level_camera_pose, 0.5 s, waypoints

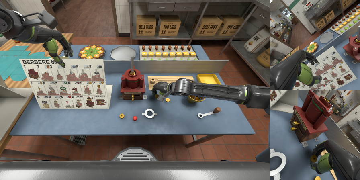R 140 571 361, 0 100 0, -53 0 85, 19, tips 14 29 124, 24 64 125, 6 63 125, -10 42 56, -22 42 51. L -273 273 347, 0 100 0, 0 0 -100, 42, tips 15 -18 125, 24 -75 126, 6 -75 125, -9 -40 66, -21 -39 60. Base. Head 0 54. Camera 615, 0 81 58, 100 0 0
R535643340500600500447500585019t500500500i500500500m500500500r500500500l500500500 L432568337500600500500500400042t500500500i500500500m500500500r500500500l500500500 B500500500 E500500

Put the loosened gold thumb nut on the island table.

R534650340500600501449499586004t501514496i499493498m500494498 Lt500499500
